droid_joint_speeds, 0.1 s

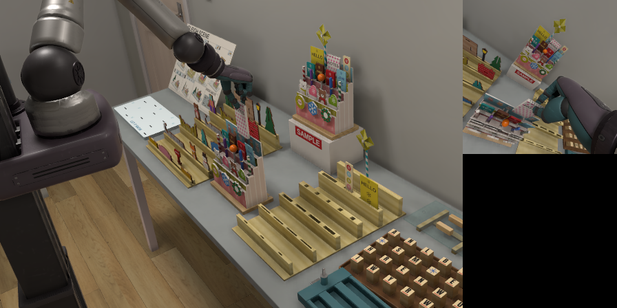R joints -62 53 -42 116 -28 -18 68, 508 194 301, 6 1 -100, 99 10 6, 0, tips 15 37 125, 16 54 126, 6 45 65, -10 42 57, -21 41 52. Torso joints 960. Base. Camera 81 -1037 917, 25 82 -51, 92 -36 -13

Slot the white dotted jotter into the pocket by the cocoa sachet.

[0.02, 0.36, 0.04, -0.13, 0.23, -0.17, -0.01, 1.00, 0.000, 0.000, 0.000, 0.000, 0.000, 0.000, 0.000, 0.000, 0.000, 0.000, 0.000, 0.000, 0.000, 0.000, 0.000, 0.000, 0.000, 0.000, 0.00]
